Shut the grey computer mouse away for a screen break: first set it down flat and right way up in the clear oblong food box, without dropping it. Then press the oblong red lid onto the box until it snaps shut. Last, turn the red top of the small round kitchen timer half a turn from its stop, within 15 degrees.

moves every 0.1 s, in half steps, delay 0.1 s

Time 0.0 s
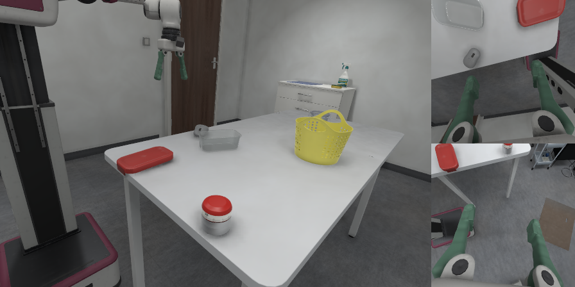C520 R398526304563574526524513404100e326497338 L466520465500600500429500430100e443444519

hold
L506506503498504493500
L513516507496508483500
L519528509497512473500
L525534512499516466473
L530538514504516463500
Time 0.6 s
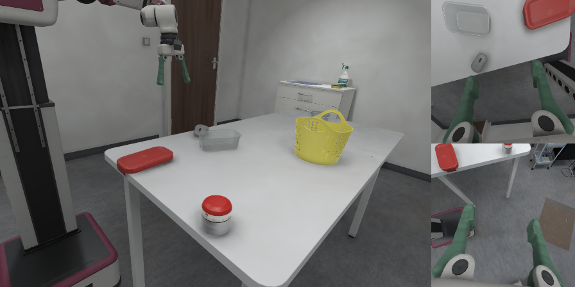C520 R398526303563574526524513404100e326497338 L471527467521598497423515438092e437458524

L532540518510514466500
L533544517519512471500
L535550521530510476500
L535558524542510487500
L537564528552514502500
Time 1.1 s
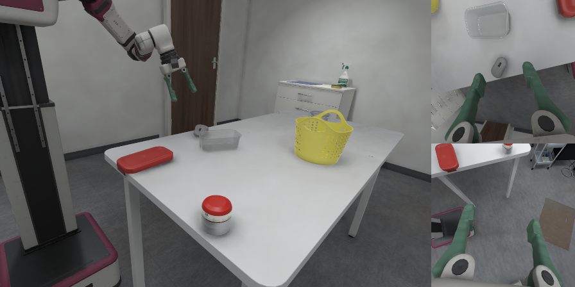C520 R397526303563574525524513404100e326497338 L480541473540590517422543455073e417503509

L534562525556518516500
L531556523554520527500
L528550520548522533500
L523544519543524536500
L522540517540526539500
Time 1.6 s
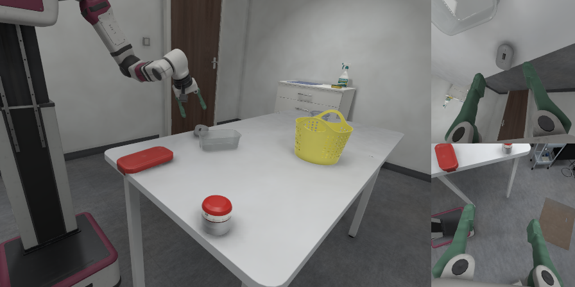C520 R398526303563574525524513404100e326497338 L487554479524584548406533488073e423513485

L520538516537528542500
L519530512530526538500
L514522508522520529500
L509514505515514519500
L503508503508508512500
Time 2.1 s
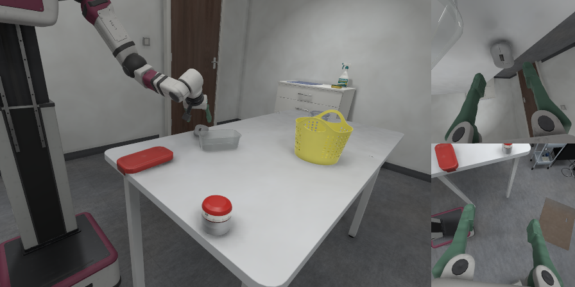C520 R398526303563574525524513404100e326497338 L492561482510575565401502512073e431511471

L501502501503504506500
hold
hold
L502520507
L501542514
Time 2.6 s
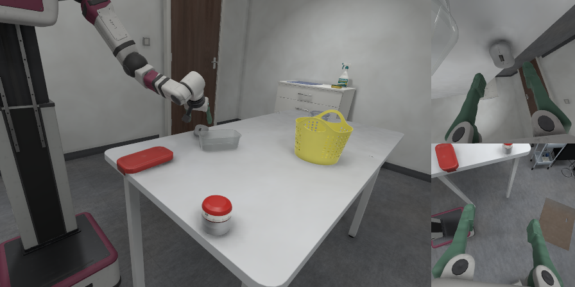C520 R398526303563574526524513404100e326497338 L492565484509574566401500514073e432510469

L501556520
L504558520
L504548517
L502532510
L502516504
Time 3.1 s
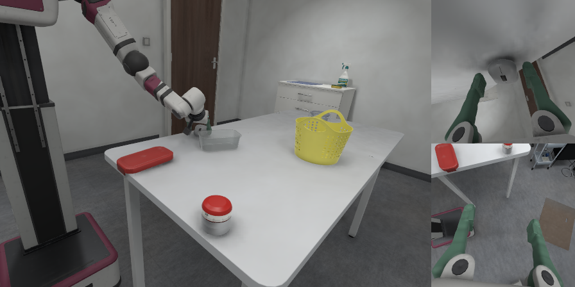C520 R398526303563574525524513404100e326497338 L493577488509574567401499514073e435509463

hold
L500500500
L499500501500500500460
L500500500500500500460
L500500500500500500460
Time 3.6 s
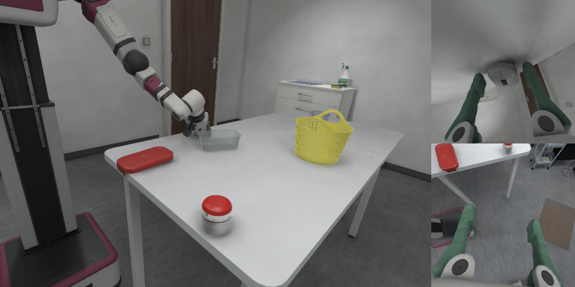C520 R398526304563574525524513404100e326497338 L493577488509574566401500514073e435508463

hold
hold
L500500500500500500460
L500500500500500500460
L500500500500500500490
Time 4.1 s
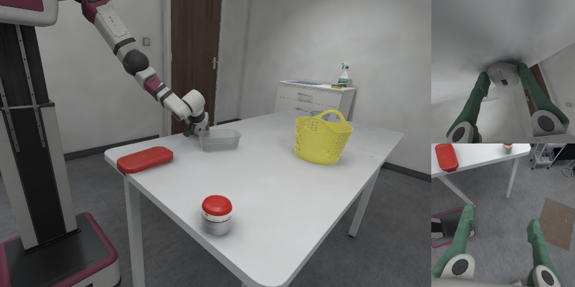C520 R398526303563574526524513404100e326497338 L493577488509574566401500514054e435508463

L500500500500500500490
L500500500500500500490
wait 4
L519480488496500502500
L539456476492502503500
L554434465489506506500
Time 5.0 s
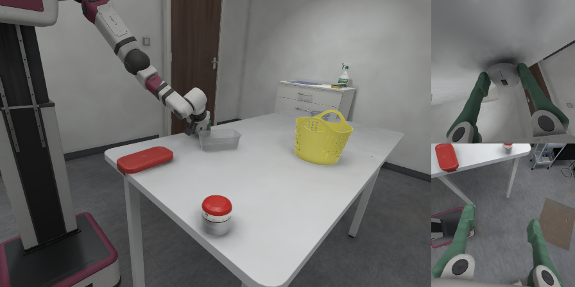C520 R398526304563574526524513404100e326497338 L498571484509577563401498515054e438506463

L561422458486510509500
L563412455481514512500
L561410458477516514500
L556408462474520514500
L554406465469526513500
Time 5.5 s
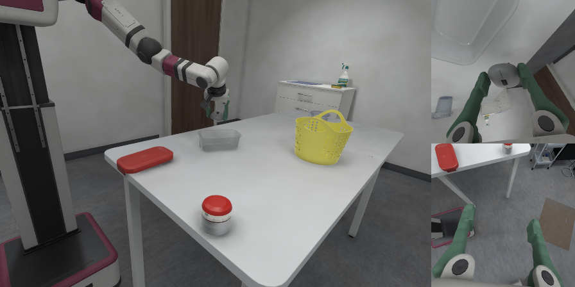C520 R398526303563574526524513404100e326497338 L515547473508590544406492532054e450494463

L544414470467534513500
L533428470465538514500
L513454468471542514500
L497478465475546512500
L480502460479550514500
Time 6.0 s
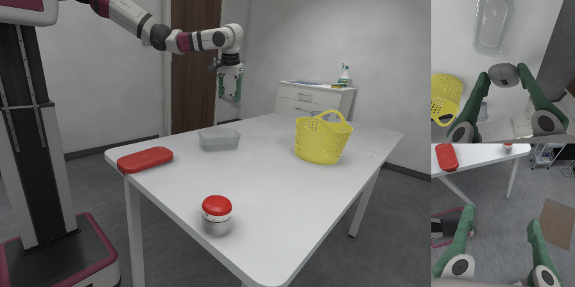C520 R398526304563574526524513404100e326497338 L520534465507598517424495565054e456485471

L467520459482550516500
L454536458482550516500
L447544457484548515500
L450540465488538513500
L462532476492528509500
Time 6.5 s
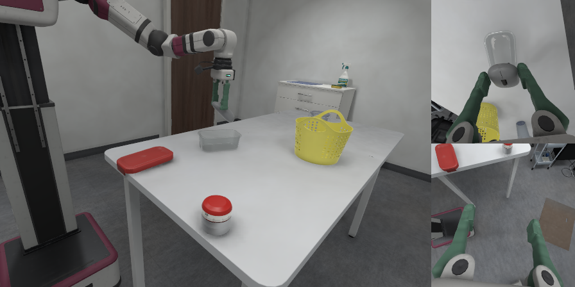C520 R398526304563574526524513404100e326497338 L507543453496600500462498593054e452491475

L475520485495516506500
L487510493497508503500
L494504497499504501500
hold
hold
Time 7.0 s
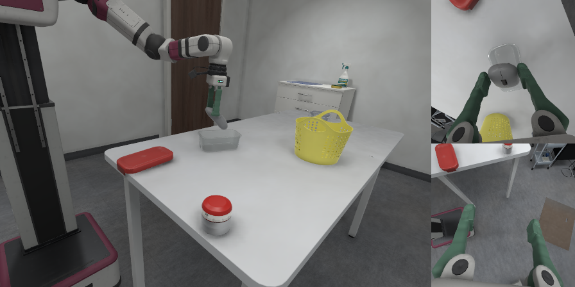C520 R398526303563574526524513404100e326497338 L505546452494600498468500595054e450493475

hold
L497514503
L495534506500502500500
L495550506
L499558504
L500556500
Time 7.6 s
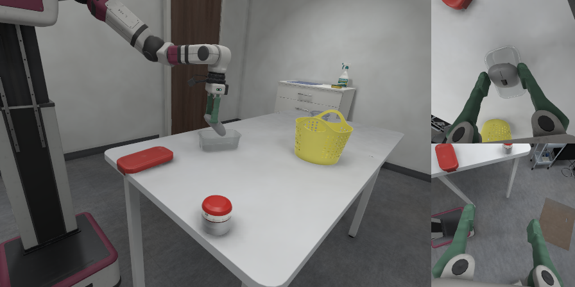C520 R398526304563574525524513404100e326497338 L504556453493600498469500595054e449496472

L500546500
L500534500
L500524500
L500510500
L500504500501500499510
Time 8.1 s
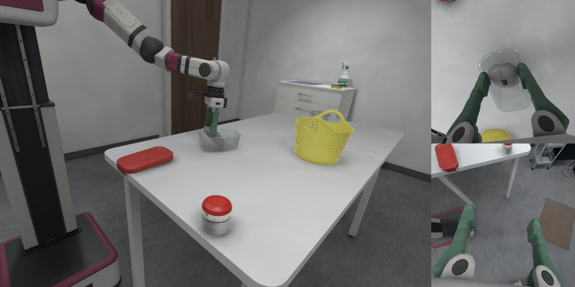C520 R398526303563574525524513404100e326497338 L504564452494600499469500595054e448497467

L500502500500500500505
L500500500
hold
hold
hold
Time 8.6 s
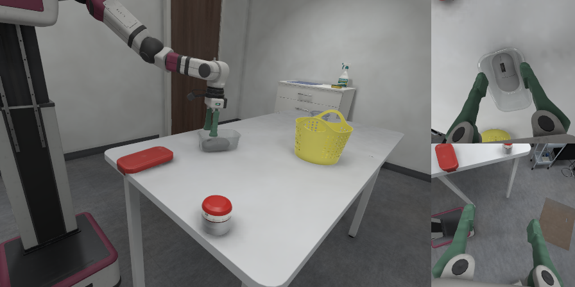C520 R398526303563574526524513404100e326497338 L504565452494600499469500595059e448497467

hold
hold
L500478500500500500540
L500458500500500500540
L499454501500500500540
L499460501500500500540
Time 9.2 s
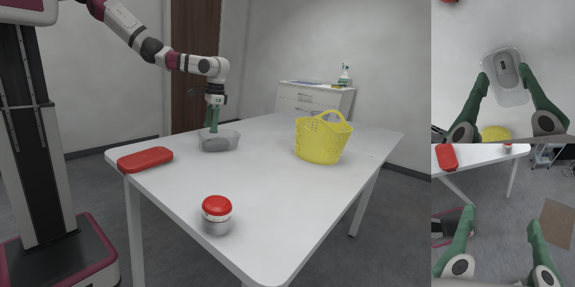C520 R398526303563574526524513404100e326497338 L504559452495600499469500595059e448497472

L500470500500500500540
L500484500
hold
hold
hold
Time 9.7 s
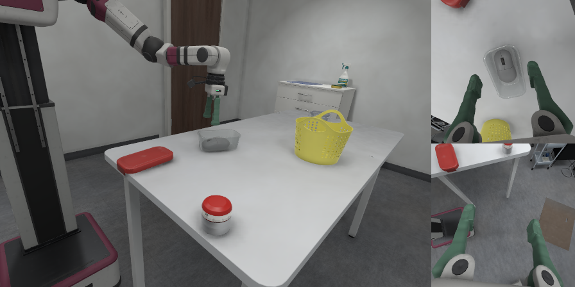C520 R398526303563574526524513404100e326497338 L504553453494600499469499595097e448496474

hold
hold
hold
L493498493497486503500
L484494488496468504500
L477492484496454507500
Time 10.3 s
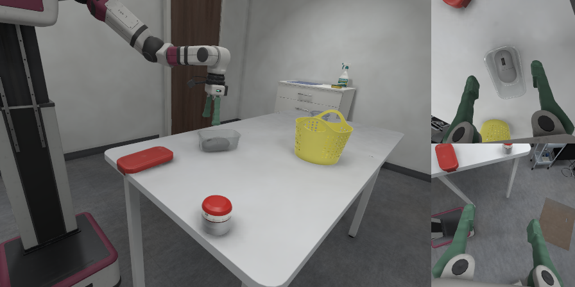C520 R398526303563574526524513404100e326497338 L503553451493600497462500592100e448496475

L472492480496446510500
L469492477495444512500
L469492477496442513500
L469492477498442514500
L469492477498442517500
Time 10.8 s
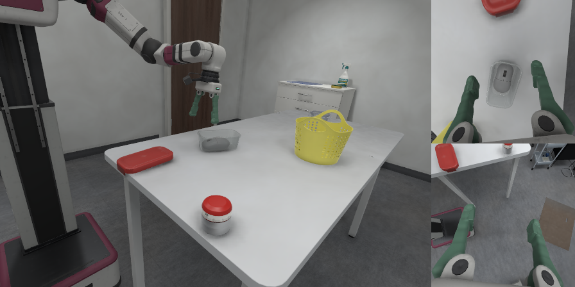C520 R398526303563574526524513404100e326497338 L494551445487598488418496557100e446498479

L469492477498444517500
L471492479499444518500
L471494479501444520500
L468496479501444520500
L468496479502444521500
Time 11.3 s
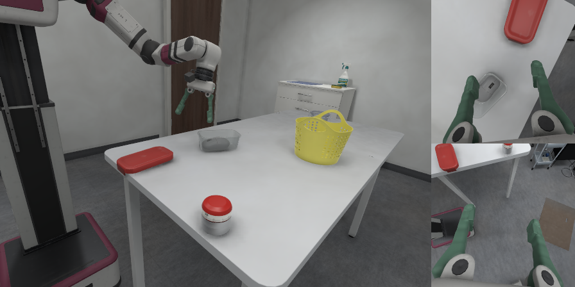C520 R398526303563574526524513404100e326497338 L487549440480596480402482512100e444499482

L469496477504444522500
L469500477505446524500
L469502477505446524500
L471502479507446525500
L471502479508446527500
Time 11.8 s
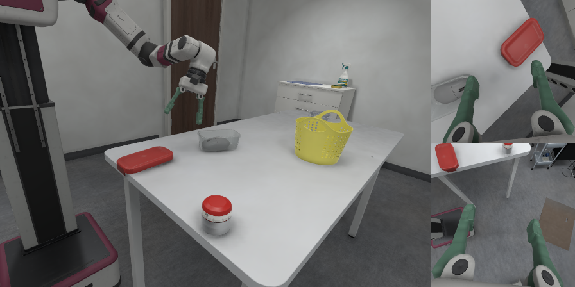C520 R398526303563574526524513404100e326497338 L479549433473592472415463461100e441501483

L469502477508448527500
L471504479508448527500
L471506479510448528500
L471506479511450529500
L471508479511452532500
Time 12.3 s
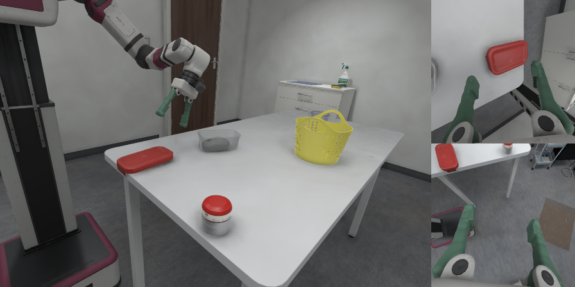C520 R398526304563574526524513404100e326497338 L470550427465586464461451422100e438504483

L471510479511452532500
L472510480514452532500
L472510480516452533500
L472510480516454533500
L472510480516454533500
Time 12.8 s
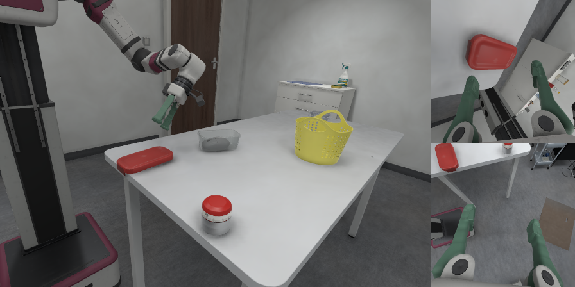C520 R398526303563574525524513404100e326497338 L462553421457580457515459410100e435507481

L471512479517456535500
L472512480519458536500
L472512480519458536500
L474512481520460535500
L478508485515468528500
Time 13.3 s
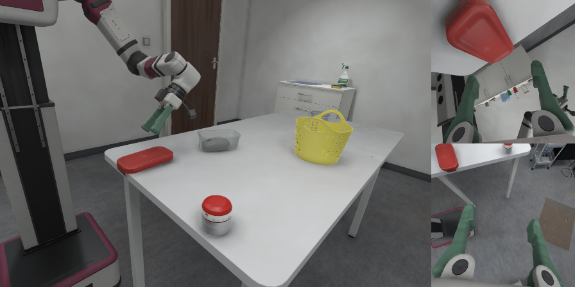C520 R398526303563574526524513404100e326497338 L455556416451573452556484419100e431510478

L487504491509478519500
L491504495506488514500
L494504497505494507500
L497502497503496503500
hold
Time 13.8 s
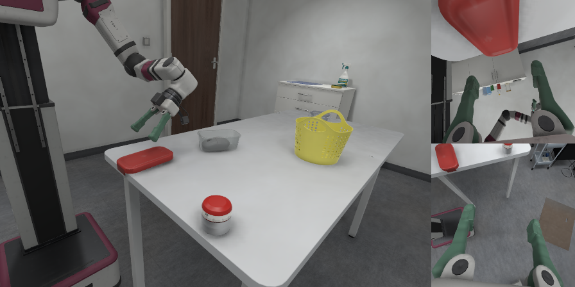C520 R398526303563574526524513404100e326497338 L452558414448569450570500428100e430511477

hold
hold
L500522500
L500548500
L499564499500498500500
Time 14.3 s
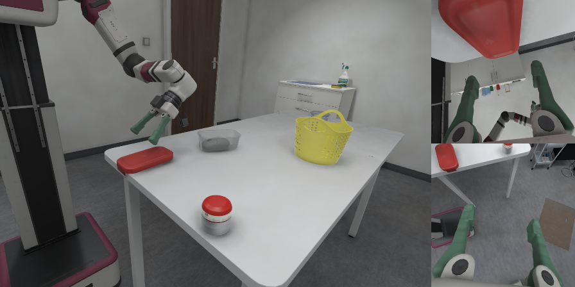C520 R398526304563574525524513404100e326497338 L452563414448569450570500428100e429512475

L499570499
L500560500
L500540500
L499520501
hold
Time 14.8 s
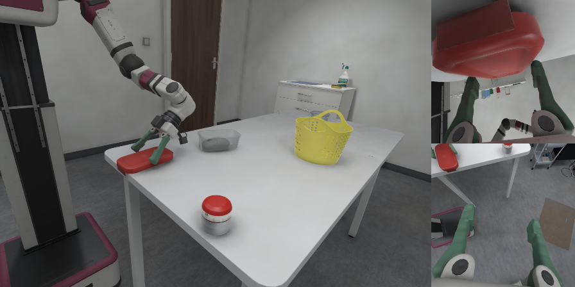C520 R398526303563574525524513404100e326497338 L451576413448569449570500429100e429512468

hold
L500500500500500500489
hold
hold
hold
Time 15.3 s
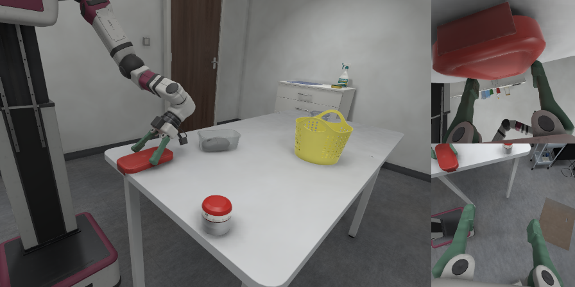C520 R398526303563574526524513404100e326497338 L452576413449569449570500429098e430512468

hold
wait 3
L500500500500500500490
hold
hold
hold
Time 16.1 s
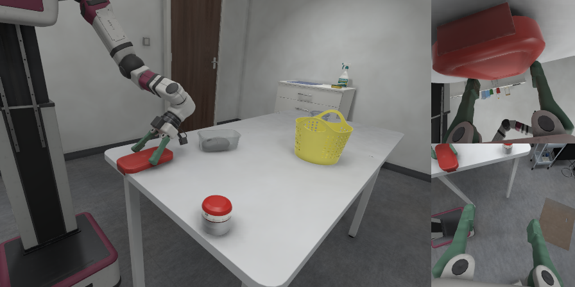C520 R398526303563574526524513404100e326497338 L451576413449569449570500429097e430512468

hold
hold
L525484482497504489500
L549468461491510478500
L570452445486514468500
L586440435484516458500
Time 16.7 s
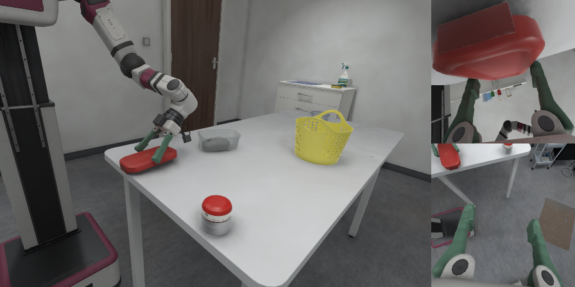C520 R398526303563574525524513404100e326497338 L461570406456573448564485425097e434509464

L588430431482518454500
L585424434482520454500
L582420437482522451500
L577418440482524448500
L568418443486526447500
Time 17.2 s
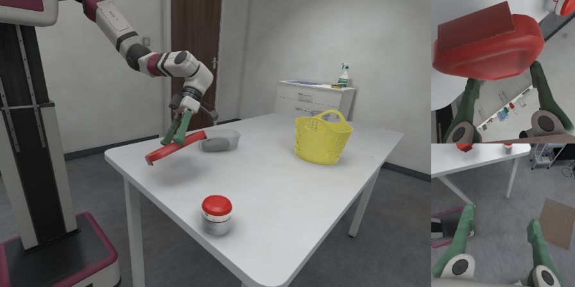C520 R398526303563574525524513404100e326497338 L482551390476579443537453420097e443501453

L560420447489528447500
L549424450489530447500
L538430456492532447500
L530438462496532448500
L523444466498532449500
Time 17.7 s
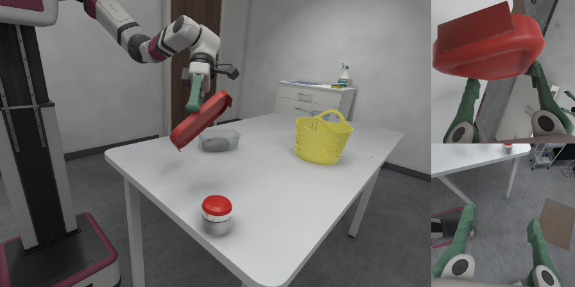C520 R398526303563574526524513404100e326497338 L497529376501579439480440422097e446495445

L514450470501534452500
L507456474504534452500
L503464479506534452500
L499470483508536450500
L497476489511536450500
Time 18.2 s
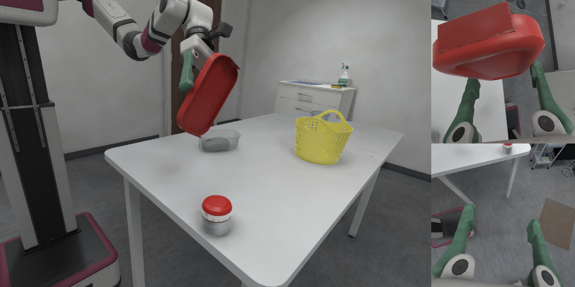C520 R398526303563574526524513404100e326497338 L499518369516577439436461434097e443495439

L494482495515534451500
L494488500518534454500
L496496507521534454500
L499504516524532454500
L502508524525530455500
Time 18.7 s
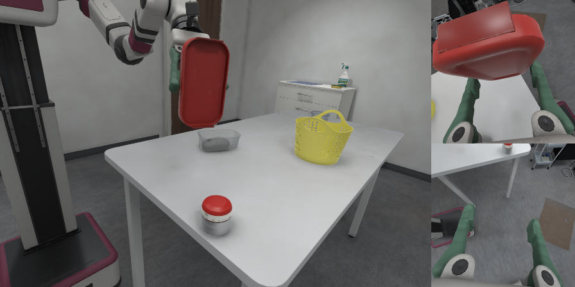C520 R398526303563574526524513404100e326497338 L498515370533576445409511461097e437499437

L506514532529530456500
L507522542535528459500
L514528553539526460500
L518534560542526463500
L523540567544524467500
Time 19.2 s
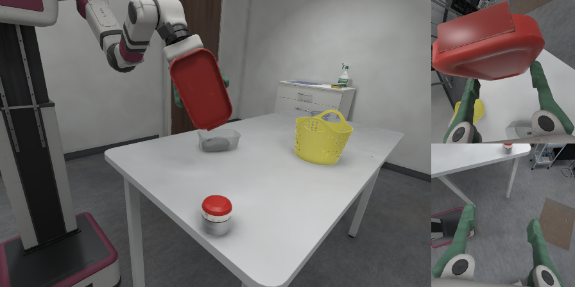C520 R398526303563574526524513404100e326497338 L500521381548576457414550492097e431506440

L526544575547522470500
L528546585550522472500
L528546591553522475500
L528546594553522478500
L527548598554520479500
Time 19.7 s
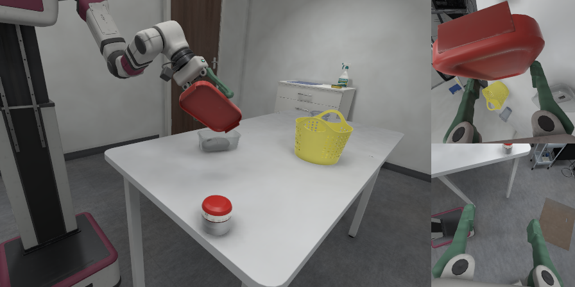C520 R398526303563574526524513404100e326497338 L508533403561577481433564538097e428511450

L524546601556520483500
L521544604556520486500
L520544608558520490500
L517542611558520493500
L512538611557520498500
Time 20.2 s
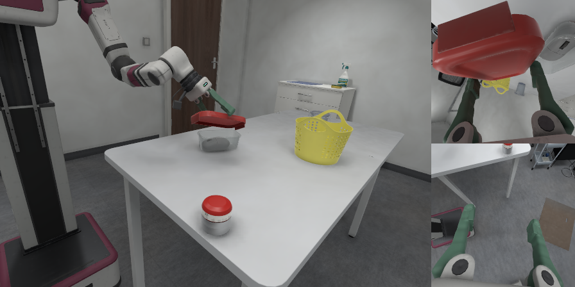C520 R398526303563574526524513404100e326497338 L514547435570570510453535581097e426514463

L509536609555520499500
L505528592547518499500
L503520571537514501500
L499512540520506502500
L499504513
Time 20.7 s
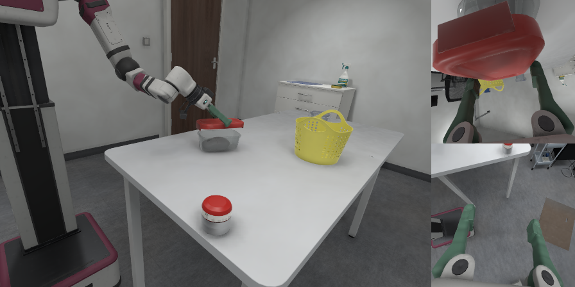C520 R398526304563574525524513404100e326497338 L516554457572564526466500594097e424515473

L500498500500500500500
hold
L499502499501500501500
L501508496507500504500
L501516493514500508500
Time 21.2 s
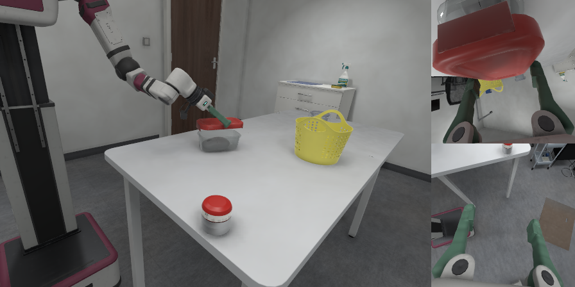C520 R398526304563574525524513404100e326497338 L516555456571564527466497594096e424515471

L501520493519500509500
L501520493517500508500
L501520496512500505500
L500520500
L499512504
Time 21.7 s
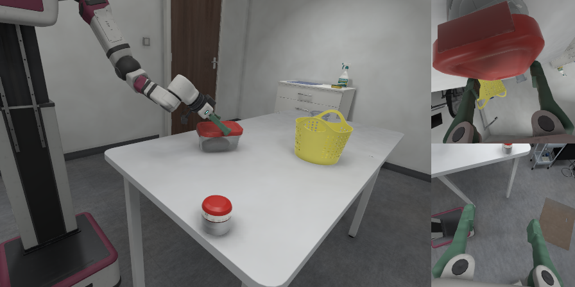C520 R398526303563574525524513404100e326497338 L516560455568564536467483593096e427513464

L497502506
L497500506499500499500
L497500506496500499500
L497502506493500499500
L499504504490500496500
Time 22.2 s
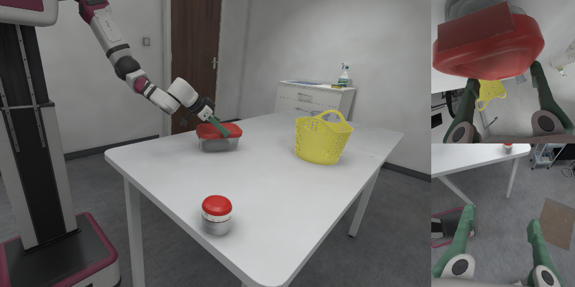C520 R398526303563574526524513404100e326497338 L516561456568565533467487593096e426514466

L500506503487500496500
L500506503487500496500
L499506501488500495500
L499506501490500496500
L500504500494500497500
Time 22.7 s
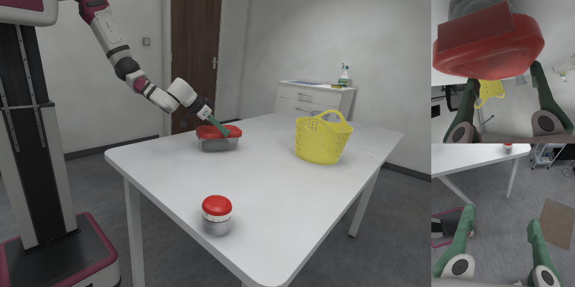C520 R398526304563574526524513404100e326497338 L515563457571566526466499594096e424515470

L500502500
hold
hold
L500506500
L500514500
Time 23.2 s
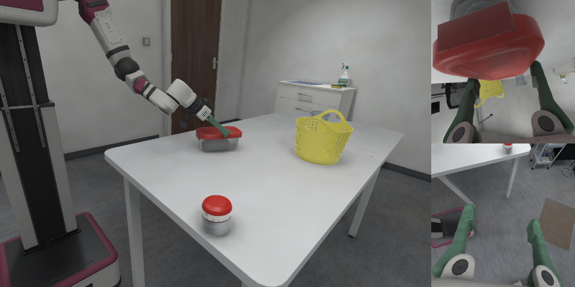C520 R398526303563574526524513404100e326497338 L516564457571565526466499594096e424515470

L499514499
L499516499
hold
hold
L499510501
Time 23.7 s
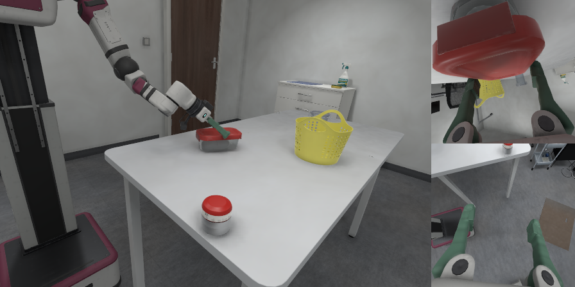C520 R397526304563574526524513404100e326497338 L516564457572565526466500594096e424515469

L499506501
L499504501
hold
L500504500
hold
L500500500500500500500
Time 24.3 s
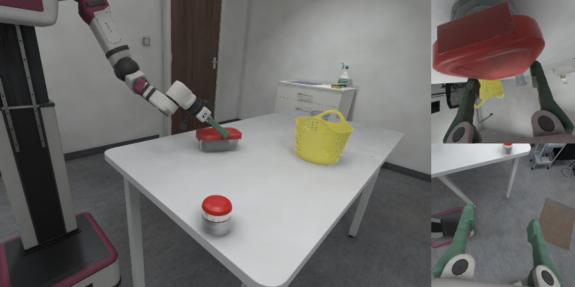C520 R397526303563574525524513404100e326497338 L515564457572565526466500594096e424515470

hold
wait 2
L500500500500500500510
hold
hold
L496494499
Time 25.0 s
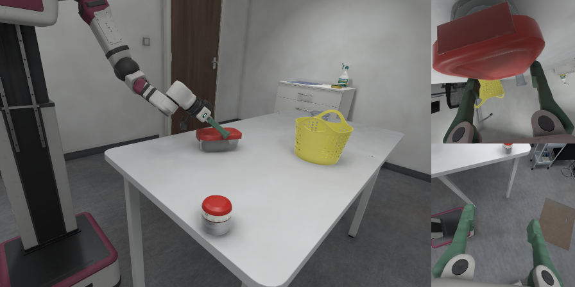C520 R398526303563574526524513404100e326497338 L515564457572565526466500594098e424515470

L491484498
L484470496500500503500
L481458494
L485450486494496497500
L493448478486490495500
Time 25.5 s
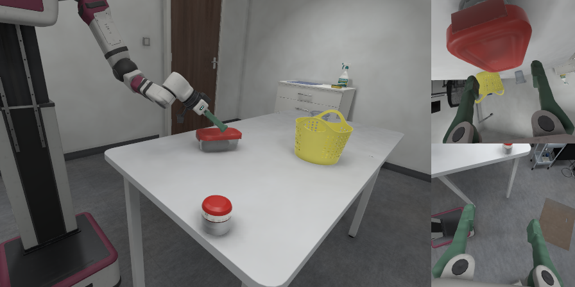C520 R398526304563574526524513404100e326497338 L512555455571566525466502594100e421516473

L497450459471482493500
L497450438458474489478
L497452427453470489500
L497452421450470489500
L495452420449470491500
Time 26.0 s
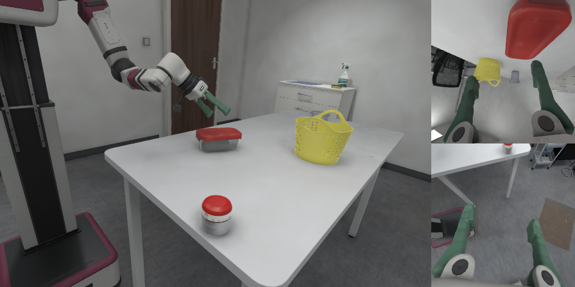C520 R398526303563574525524513404100e326497338 L511540436573567515446543572093e423515464

L497454421450470492500
L497454421450470492500
L495454420449472494500
L495452420449472496500
L495452420449472496500
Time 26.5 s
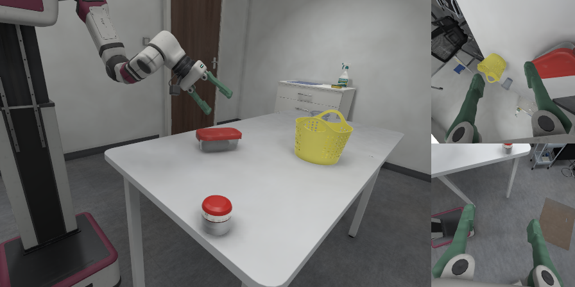C520 R398526303563574525524513404100e326497338 L509527414574567503434571526078e425512450

L494454418449472496500
L494452418449472499500
L495452420448472501500
L495452417446472502500
L495450417448474504500
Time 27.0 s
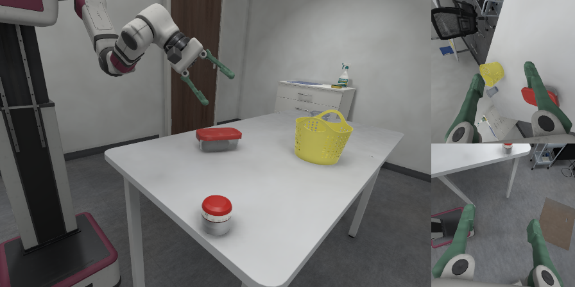C520 R398526303563574525524513404100e326497338 L508514391575566490435570472078e427505435

L494450415448474504500
L494450415446474505500
L494450415448474506500
L495448414448476509500
L493448413447476511500
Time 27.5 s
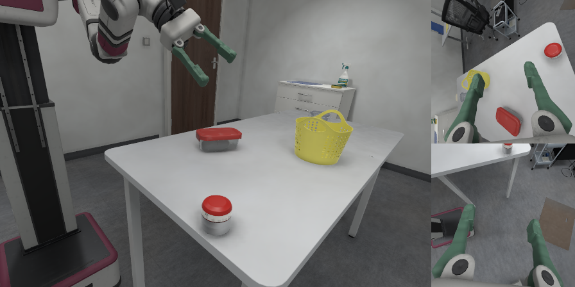C520 R398526303563574525524513404100e326497338 L507502370575563479443545431078e429494421

L493448413447476511500
L493448413447478511500
L494454424452482510500
L495464441464486510500
L497478465478492507500
